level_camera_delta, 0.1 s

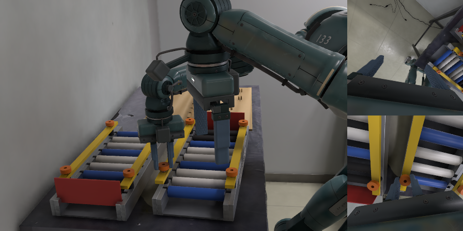R -56 486 967, 0 100 0, 98 0 19, 27. L 44 280 630, 1 100 0, -19 0 98, 110. Base. Camera 590, -2 35 94, 100 6 0

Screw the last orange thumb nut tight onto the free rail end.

R502502499500555500495 L500500500 B500500500
